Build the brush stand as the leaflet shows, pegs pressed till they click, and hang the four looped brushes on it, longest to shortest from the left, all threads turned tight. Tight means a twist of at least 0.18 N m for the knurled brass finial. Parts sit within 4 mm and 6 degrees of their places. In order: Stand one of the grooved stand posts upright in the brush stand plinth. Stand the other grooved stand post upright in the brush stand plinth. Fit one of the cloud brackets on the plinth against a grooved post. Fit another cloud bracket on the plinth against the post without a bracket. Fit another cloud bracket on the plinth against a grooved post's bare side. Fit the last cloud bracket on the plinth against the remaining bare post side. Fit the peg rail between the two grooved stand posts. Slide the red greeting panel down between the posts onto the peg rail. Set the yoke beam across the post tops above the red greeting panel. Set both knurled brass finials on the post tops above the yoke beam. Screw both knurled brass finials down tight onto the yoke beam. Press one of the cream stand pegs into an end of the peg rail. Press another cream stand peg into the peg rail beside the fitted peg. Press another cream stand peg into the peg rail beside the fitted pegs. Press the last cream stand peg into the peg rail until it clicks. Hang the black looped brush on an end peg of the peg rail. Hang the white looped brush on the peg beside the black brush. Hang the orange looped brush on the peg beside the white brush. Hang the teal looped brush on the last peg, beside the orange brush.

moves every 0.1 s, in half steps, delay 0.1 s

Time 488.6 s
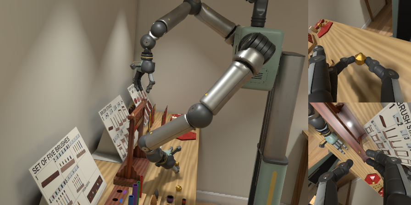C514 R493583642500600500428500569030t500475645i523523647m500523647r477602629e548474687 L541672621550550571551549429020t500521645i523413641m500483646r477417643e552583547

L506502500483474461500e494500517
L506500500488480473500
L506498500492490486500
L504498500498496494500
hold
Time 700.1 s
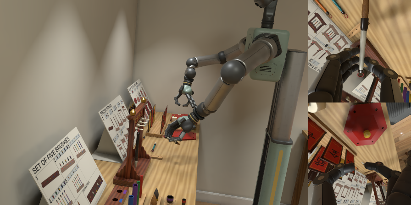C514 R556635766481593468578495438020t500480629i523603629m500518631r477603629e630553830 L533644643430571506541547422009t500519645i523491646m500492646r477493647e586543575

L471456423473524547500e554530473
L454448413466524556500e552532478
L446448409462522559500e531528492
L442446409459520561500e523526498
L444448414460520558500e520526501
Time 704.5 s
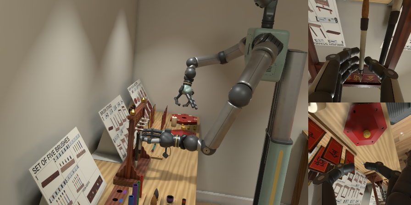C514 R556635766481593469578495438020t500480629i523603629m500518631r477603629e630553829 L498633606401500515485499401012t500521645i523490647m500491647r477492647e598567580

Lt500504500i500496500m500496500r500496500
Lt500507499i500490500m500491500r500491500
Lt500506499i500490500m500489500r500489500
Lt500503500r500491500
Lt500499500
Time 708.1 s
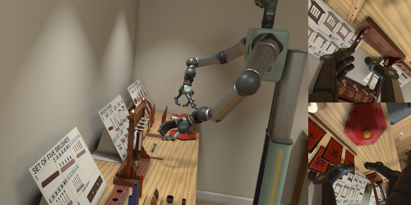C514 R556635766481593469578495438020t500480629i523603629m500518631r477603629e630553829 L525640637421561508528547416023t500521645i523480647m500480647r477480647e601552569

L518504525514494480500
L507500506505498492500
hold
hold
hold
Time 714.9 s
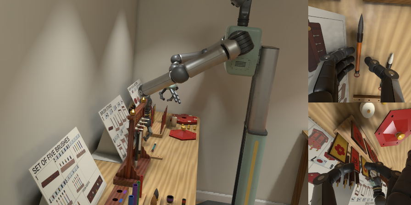C514 R530635795481593468578495438020t500480629i523603629m500518631r477603629e604553858 L496678712499600500598501482023t500521645i523480647m500480647r477480647e541564668

L501506497
L501508497
Lt500497500i500504500m500504500r500504500
Lt500496500i500505500m500505500r500505500
Li500505500m500505500r500505500
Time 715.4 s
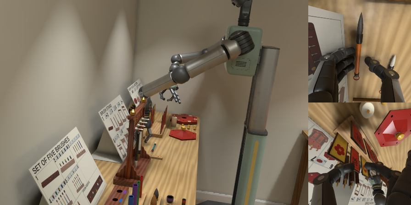C514 R531635795481593468578495438020t500480629i523603629m500518631r477603629e604553858 L496679712499600500598501482023t500521645i523481647m500481647r477481647e542565670

Li500505500m500505500r500505500
Lt500495500i500505500m500505500r500505500
Li500505500m500505500r500505500
Li500505500m500505500r500505500
Lt500495500i500505500m500505500r500505500
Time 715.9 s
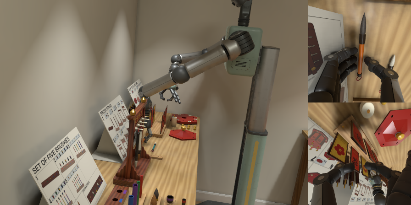C514 R531635795481593468578495438020t500480629i523603629m500518631r477603629e604553858 L496679712500600500598500482014t500520645i523488647m500488647r477488647e542565671

L499510498t500495500i500505500m500505500r500505500
Lt500499500i500506500m500506500r500505500
Lt500496499i500502499m500502499r500502499
Lt500490497i500503498m500503498r500503498
Lt500485494i500504497m500504497r500505497
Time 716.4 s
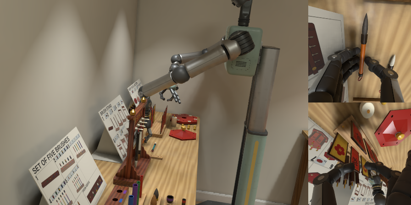C514 R531635795481593468578495438020t500480629i523603629m500518631r477603629e604553858 L496679712500600500598500482010t500521646i523493647m500493647r477493647e542565671

Li500505497m500505497
Lt500486495
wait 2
L499506498
L499506498501500502500
L501504497
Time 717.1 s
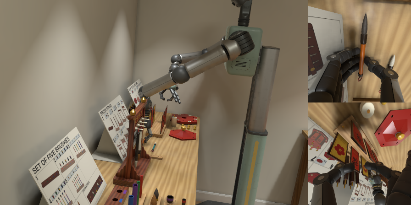C514 R530635795481593468578495438020t500480629i523603629m500518631r477603629e604553858 L497679712500600500598500482009t500519644i523492646m500493646r477493646e542565671

L501502497
L501500497
L501496497500500500500
L502490499
L504478499
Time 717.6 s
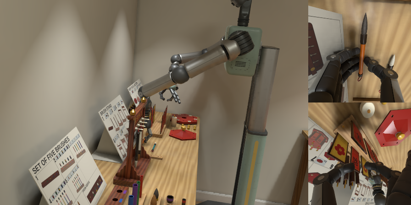C514 R530635795481593468578495438020t500480629i523603629m500518631r477603629e604553858 L496679712501600500598499482008t500518644i523492646m500492646r477493646e541565671

L503458497e486478475
L503442497e482470470
L503444497e484472476
L501456497
L501474497
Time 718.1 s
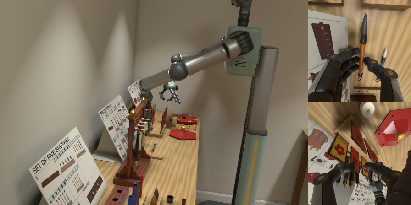C514 R530635795481593468578495438020t500480629i523603629m500518631r477603629e604553858 L497668712500600500598500482008t500518645i523492646m500492646r477493646e538560663

hold
L504498499
hold
B499500500
Li500506498m500506498r500507497 B491500500
B477500500
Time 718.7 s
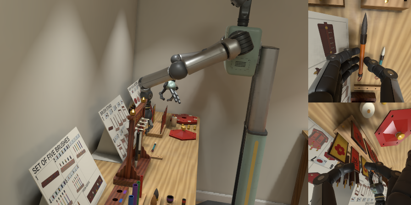C514 R530635795481593468578495438020t500480629i523603629m500518631r477603629e604553858 L497665712500600500598500482008t500518645i523492646m500492646r477493646e538558662

B461500500
B451500500
B447500500
B448500500
B457501500
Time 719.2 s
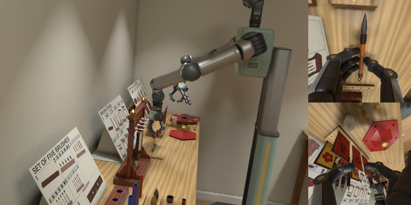C514 R552635792481593468578495438020t500480629i523603629m500518631r477603629e625552856 L518665709500600500598500482008t500518645i523492646m500492646r477493646e558558658

B472501500
B489500500
hold
hold
hold
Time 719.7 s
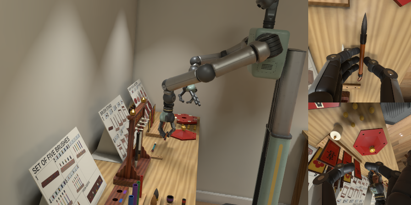C514 R564635790481593468578495438020t500480629i523603629m500518631r477603629e637553853 L530665706500600500598500482008t500518645i523492646m500492646r477493646e571558657

hold
hold
hold
hold
hold
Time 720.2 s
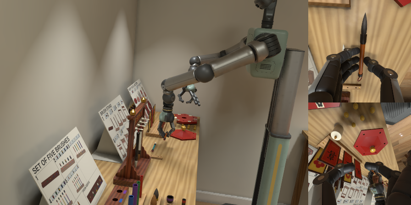C514 R564635790481593469578495438020t500480629i523603629m500518631r477603629e638553853 L530665707500600500598500482008t500518645i523492646m500492646r477493646e571558656

hold
L502486478493506509500
L505472456484512519500
L502462433474518527500
L501456418468522534500
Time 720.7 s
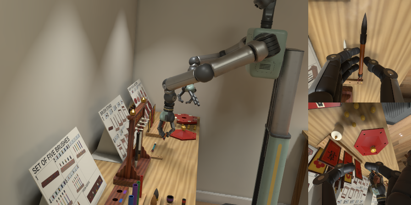C514 R563635790481593468578495438020t500480629i523603629m500518631r477603629e637553853 L530663702493600494597505477008t500518645i523492646m500492646r477493646e570557652

L500452410463524538500
L501452412462524536500e495474465
L500452415462526536500e498476471
L500456415464524535500e501484474
L502464426471520530500
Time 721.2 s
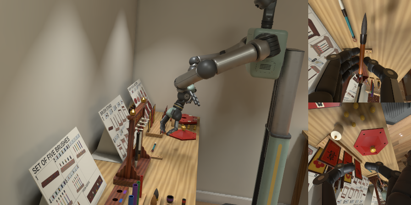C514 R563635790481593468578495438020t500480629i523603629m500518631r477603629e637553853 L529650679458585469584524452008t500518645i523492646m500492646r477493646e570550639

L500472444477514524500
L501484470488508513500
L502496493495502504500
L502498499
hold
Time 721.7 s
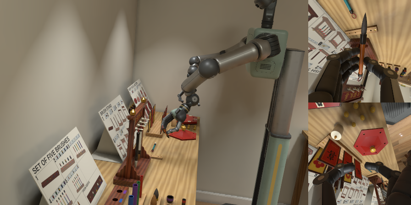C514 R563635790481593468578495438020t500480629i523603629m500518631r477603629e637553853 L528644667441571462574528438008t500518645i523492646m500492646r477493646e571549635

B501501500
B507507500
B518517500
B527525499
B529527499
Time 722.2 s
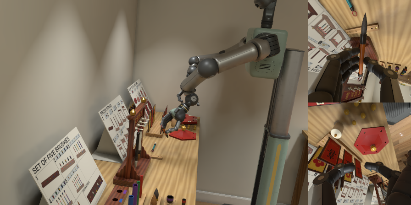C514 R561635788480593468578495438020t500480629i523603629m500518631r477603629e633553850 L526643665441570461574528438008t500518645i523492646m500492646r477493646e567549633

B523522500
B512512500
hold
hold
hold
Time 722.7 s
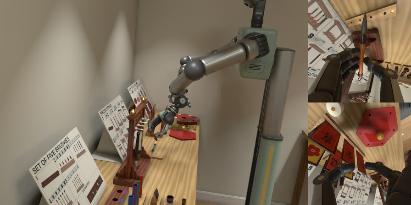C514 R547636778481593469578495438020t500480629i523603629m500518631r477603629e623553843 L512645655441571461574528439008t500518645i523492646m500492646r477493646e556550625

hold
hold
hold
hold
hold
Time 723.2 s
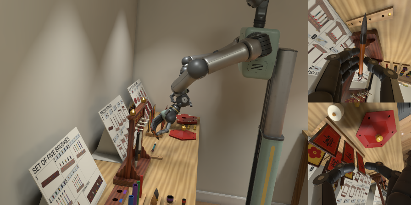C514 R548636780481593468578495438020t500480629i523603629m500518631r477603629e623553843 L514644657441571461574527438008t500518645i523492646m500492646r477493646e557549626

hold
L506486504515506505500
L510476505525512510500
L533468496519514516500
L558466495506512521500
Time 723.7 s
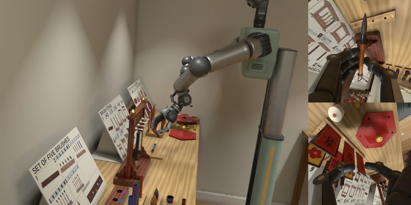C514 R549635780481593468578495438020t500480629i523603629m500518631r477603629e623553843 L515642659437572470570536438008t500518645i523492646m500492646r477493646e558545618

L568464498498512522500e556570455
L547470495490508519500e582600450
L521480475482502513500e583588460
L511486466479498512500e565560473
L507486467479498512500e544532481
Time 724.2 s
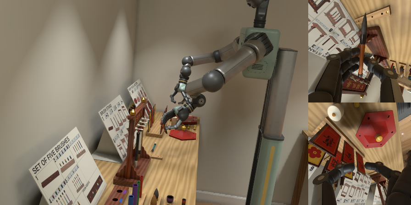C514 R549635780481593468578495438020t500480629i523603629m500518631r477603629e623553843 L526634656424560473558543431008t500518645i523492646m500492646r477493646e574561605

L508486471479500512500e525514486
L505484468477500513500e513504489
L487480443463498516500e495486491
L464476411448496522500e478470498
L451474392441496525500e472472504
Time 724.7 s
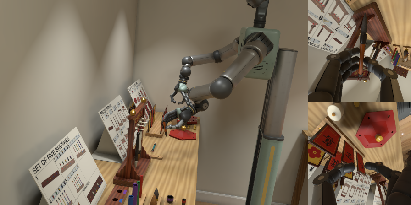C514 R549635780481593468578495438020t500480629i523603629m500518631r477603629e623553843 L526629646419542460555532423008t500518645i523492646m500492646r477493646e581565600

L449476393440496523500e470476511
L458480411449496519500e463468516
L469484435463496516500e460464519
L483488460478498510500e473476514
Le489492506
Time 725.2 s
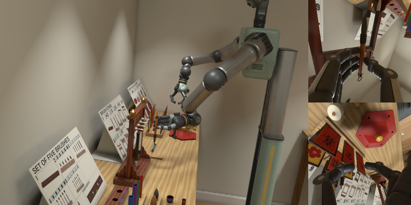C514 R549635780481593469578495438020t500480629i523603629m500518631r477603629e623553843 L513623620416503446554502416008t500518645i523492646m500492646r477493646e572556603

hold
Lt500488496i500507497m500507497
L502500499499498498500
L494508500499496498500
L488518502497494499500
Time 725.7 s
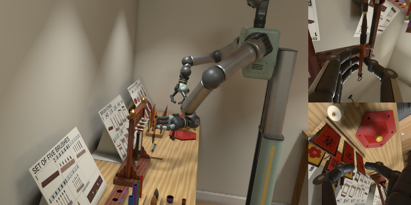C514 R549635780481593469578495438020t500480629i523603629m500518631r477603629e623553843 L513623618416500445555500416008t500518645i523492646m500492646r477493646e571555603

L484528504497494499500
L484536504500494500500
L485538501500496500500
L492534501
L494528502
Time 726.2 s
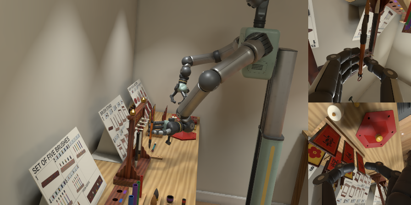C514 R549635780481593469578495438020t500480629i523603629m500518631r477603629e623553843 L508631619419499441559498419008t500518645i523492646m500492646r477493646e569560611

L498520501
L500510500
hold
L502500499
hold
L500498500
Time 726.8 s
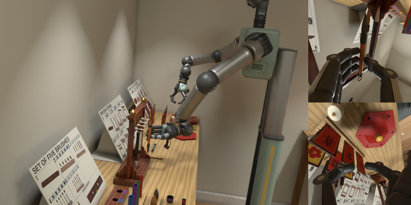C514 R549635780481593469578495438020t500480629i523603629m500518631r477603629e623553843 L507636619419500441559498419008t500518645i523492646m500492646r477493646e568562616

L497498499
L493500498
L489500500
L485500501500502500500
L484498502
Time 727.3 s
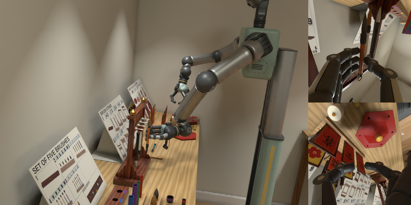C514 R549635780481593469578495438020t500480629i523603629m500518631r477603629e623553843 L505636619419500441559498419008t500518645i523492646m500492646r477493646e567562617

L484498502
L485498501
L485498501
L487498501
L488500502
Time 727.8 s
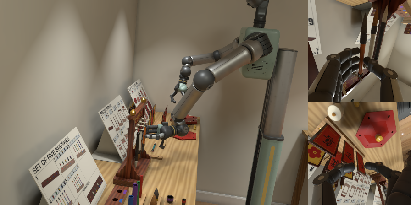C514 R549635780481593469578495438020t500480629i523603629m500518631r477603629e623553843 L500636619419500442558498419008t500518645i523492646m500492646r477493646e564561621

L493502503
L498502501
hold
L504500499
hold
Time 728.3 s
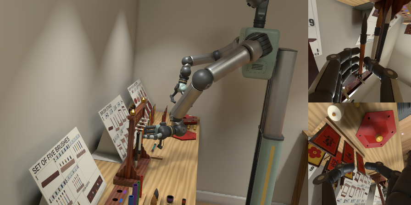C514 R549635780481593468578495438020t500480629i523603629m500518631r477603629e623553843 L498637620419499442558498419008t500518645i523492646m500492646r477493646e563561623

hold
Lt500490497i500505498m500505498r500506498
Lt500496499i500502499m500502499r500502499
Lt500501500i500499500m500499500r500499500
hold
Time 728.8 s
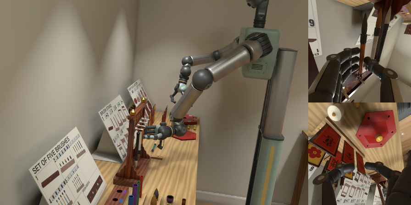C514 R549635780481593469578495438020t500480629i523603629m500518631r477603629e623553843 L498637620419500442558498419009t500519645i523492646m500492646r477493647e563561623

Li500499500m500499500r500499500
Lt500501500i500499500m500499500r500499500
Lt500503500i500497500m500497500r500497500
Lt500507500i500492500m500492500r500492500
Li500490500m500490500r500489500
Lt500503500
